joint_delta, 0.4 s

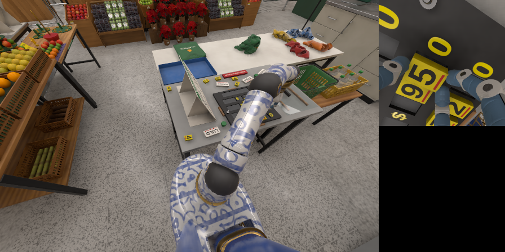R joints 45 56 -26 60 22 70 112, 382 -505 45, -2 1 -100, -100 1 2, 35, tips 0 -49 147, 11 7 149, -12 7 148. Torso joints 509. Base. Camera 7 129 670, 52 -17 -84, -30 -95 0

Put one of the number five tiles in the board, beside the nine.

R500507502505502489498486t500506500i498496499m502496499 B500500500
